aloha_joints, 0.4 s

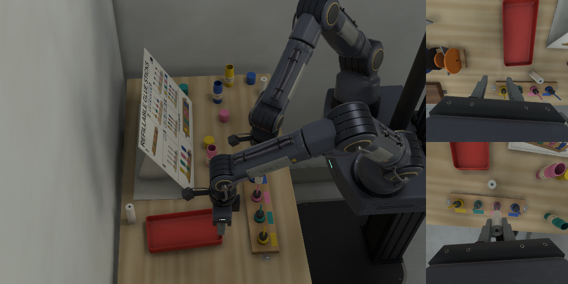R joints -43 53 0 85 -18 57 45, 412 117 167, 0 0 -100, 17 -99 0, 22. L joints 4 38 -5 80 -19 61 -3, 542 299 182, 0 0 -100, -8 -100 0, 42. Torso joints 557. Base. Camera 636 1059 1430, -6 -64 -77, -100 7 1
[0.062, 0.655, -0.089, 1.393, -0.333, 1.069, -0.057, 0.38, -0.747, 0.928, 0.008, 1.487, -0.314, 0.993, 0.790, 0.20, 0.557, 0.000, 0.000, 0.000]

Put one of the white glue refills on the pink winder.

[0.063, 0.655, -0.089, 1.393, -0.333, 1.069, -0.057, 0.38, -0.739, 0.979, -0.003, 1.505, -0.324, 0.923, 0.798, 0.00, 0.557, 0.000, 0.000, 0.001]
